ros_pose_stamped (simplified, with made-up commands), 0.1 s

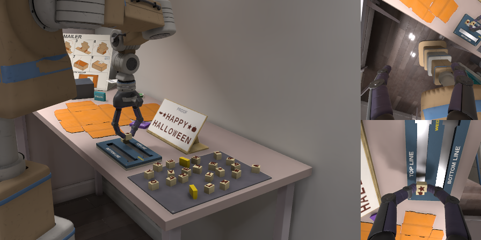R 404 -129 48, 0 0 -100, -88 48 0, 16, tips 0 -15 145, 0 18 146. L 282 204 368, 0 0 -100, 0 -100 0, 126, tips 0 75 146, 0 -74 147. Base. Camera -636 -821 515, 85 41 -32, 44 -90 1
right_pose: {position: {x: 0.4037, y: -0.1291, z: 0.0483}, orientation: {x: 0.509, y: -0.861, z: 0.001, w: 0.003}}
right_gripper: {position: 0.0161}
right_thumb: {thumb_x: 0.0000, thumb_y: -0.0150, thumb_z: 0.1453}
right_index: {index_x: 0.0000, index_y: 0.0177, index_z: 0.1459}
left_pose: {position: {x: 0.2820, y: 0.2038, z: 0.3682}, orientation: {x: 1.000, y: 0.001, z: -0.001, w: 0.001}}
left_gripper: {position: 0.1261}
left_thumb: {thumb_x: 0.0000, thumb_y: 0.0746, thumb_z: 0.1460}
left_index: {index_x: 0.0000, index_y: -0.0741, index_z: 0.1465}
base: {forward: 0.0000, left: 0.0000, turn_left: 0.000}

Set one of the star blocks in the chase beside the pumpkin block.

right_pose: {position: {x: 0.4081, y: -0.1259, z: 0.0379}, orientation: {x: 0.509, y: -0.861, z: 0.001, w: 0.003}}
right_gripper: {position: 0.0015}
right_thumb: {thumb_x: 0.0000, thumb_y: 0.0090, thumb_z: 0.1328}
right_index: {index_x: 0.0000, index_y: -0.0176, index_z: 0.1261}
left_pose: {position: {x: 0.2819, y: 0.2041, z: 0.3682}, orientation: {x: 1.000, y: 0.001, z: 0.000, w: 0.001}}
